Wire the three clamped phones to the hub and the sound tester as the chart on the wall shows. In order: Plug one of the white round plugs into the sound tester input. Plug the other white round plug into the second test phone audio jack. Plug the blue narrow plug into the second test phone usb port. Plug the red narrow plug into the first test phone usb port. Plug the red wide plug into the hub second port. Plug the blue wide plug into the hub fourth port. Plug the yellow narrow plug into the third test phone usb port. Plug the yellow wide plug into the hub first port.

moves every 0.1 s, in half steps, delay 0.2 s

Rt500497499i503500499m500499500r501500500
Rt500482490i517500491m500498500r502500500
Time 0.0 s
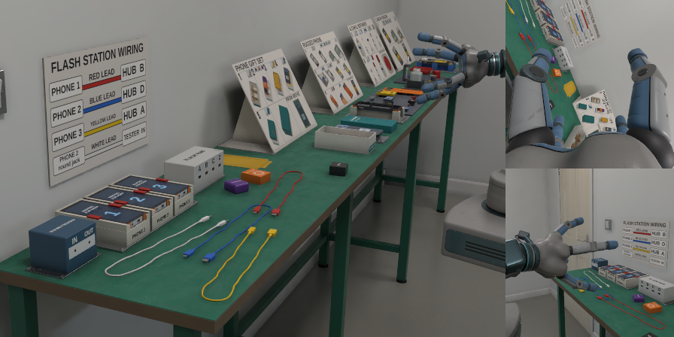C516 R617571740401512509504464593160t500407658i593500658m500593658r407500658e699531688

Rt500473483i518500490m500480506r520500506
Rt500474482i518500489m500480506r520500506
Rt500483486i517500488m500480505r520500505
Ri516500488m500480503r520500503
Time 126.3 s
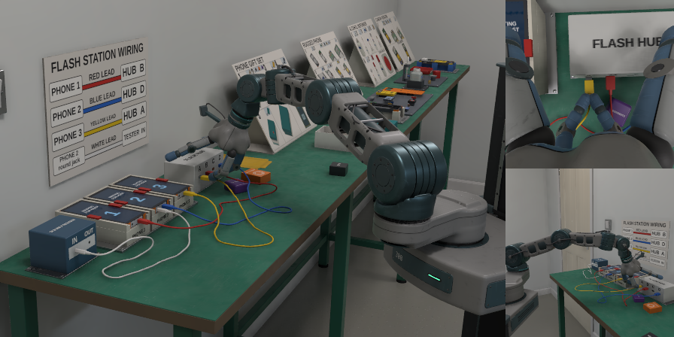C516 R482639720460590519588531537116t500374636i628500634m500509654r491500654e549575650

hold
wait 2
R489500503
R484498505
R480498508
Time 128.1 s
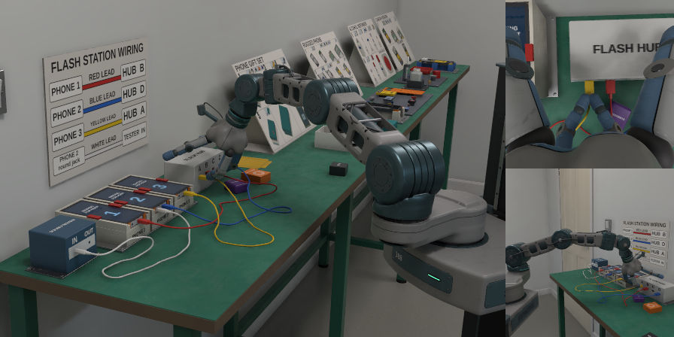C516 R481639720460589519587532537117t500374636i628500634m500509654r490500654e548575650

hold
Rm500508500r492500500
Rm500508499r492500500
R502500501m500507501r497500500
Rm500503503r499500502
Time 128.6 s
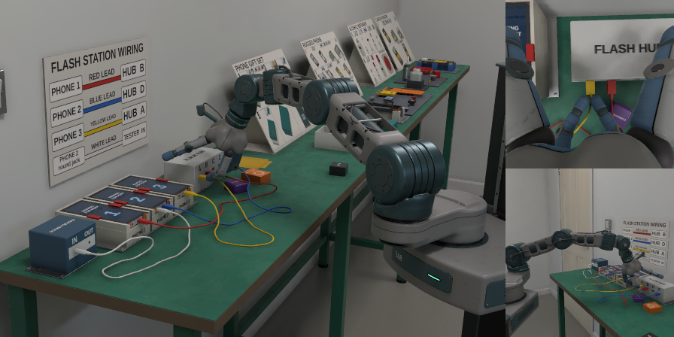C516 R481639720459589519587532537123t500374636i628500634m500515654r484500653e548575650

Rm500498502r502500502
Rm500496502r503500502
Rm500498502r501500502
Rm500499502r500500502
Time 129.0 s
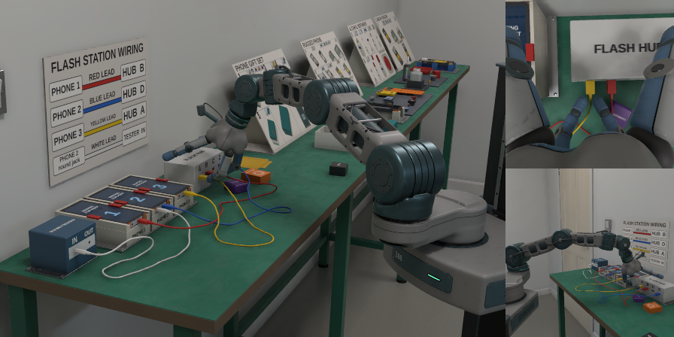C516 R481639720459589519587532537128t500374636i628500634m500520655r481500655e548575650

hold
hold
hold
R506486496e506500496
R518470491501500503500
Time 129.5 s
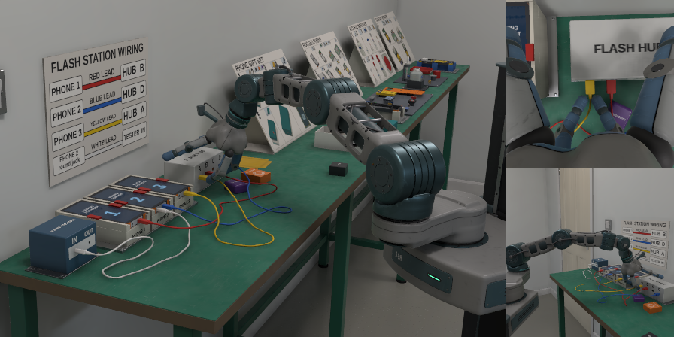C516 R481639720459589519587532537125t500374636i628500634m500518657r482500657e548575650

R538450479504500509500
R553436467506498514500
R564432450508496515500
R566436437506496514500e588432428
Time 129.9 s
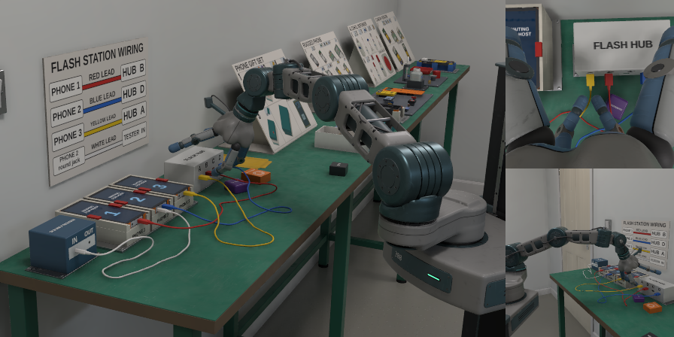C516 R486631717456587521586534538125t500374636i628500634m500518657r482500657e553572647

R557442428506496514500e581418425
R547448430504498513500e564410427
R530462446e537430445
R516476465499500502500e516456465
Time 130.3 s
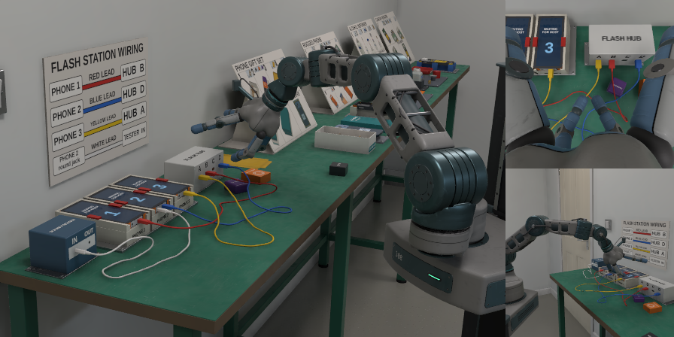C516 R498618704445580524580542543125t500374636i628500634m500518657r482500657e571558633

R504490484
R501498494
R500500500500498500500
hold
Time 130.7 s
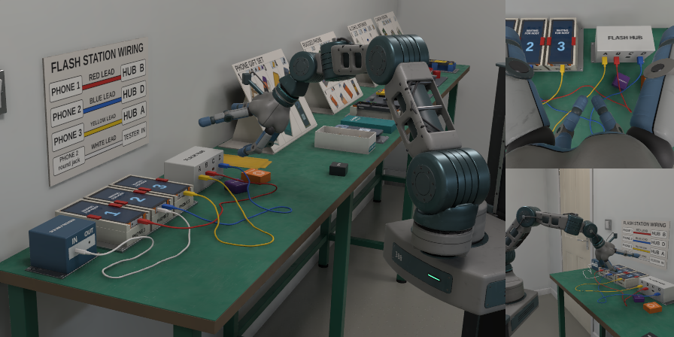C516 R501614698443579525579544542125t500374636i628500634m500518657r482500657e576548624

hold
R500500500
hold
hold
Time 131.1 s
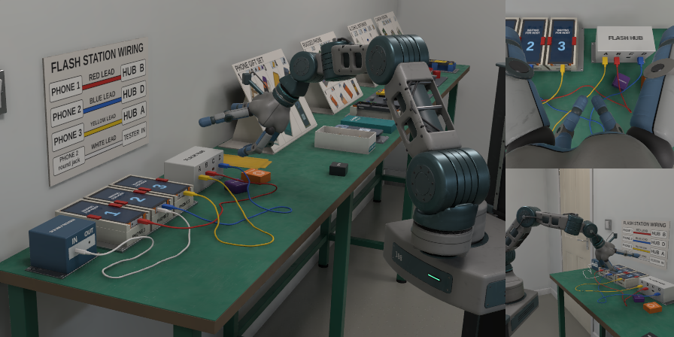C516 R501614698443579524579544543125t500374636i628500634m500518657r482500657e576548624

hold
hold
hold
hold
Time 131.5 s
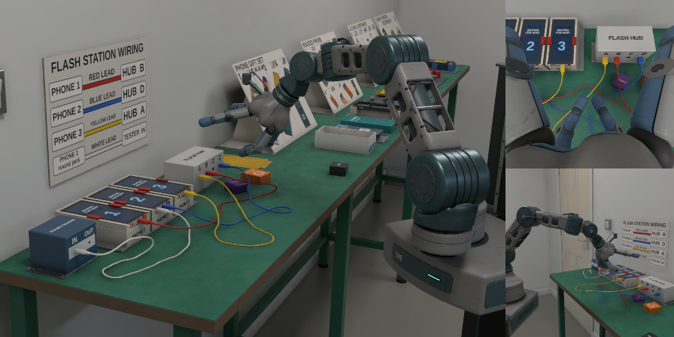C516 R501614698443579524579544543125t500374636i628500634m500518657r482500657e576548624

hold
hold
hold
hold
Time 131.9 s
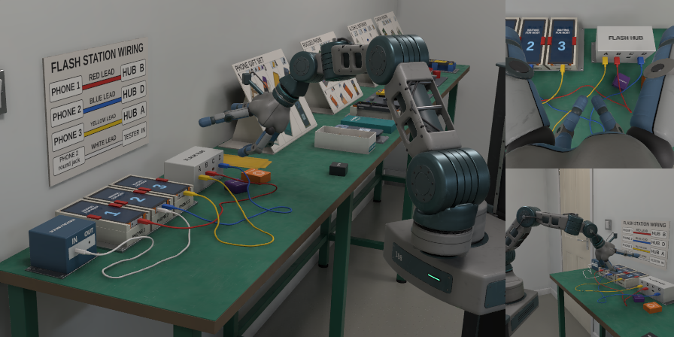C516 R501614698443579524579544543125t500374636i628500634m500518657r482500657e576548624

done
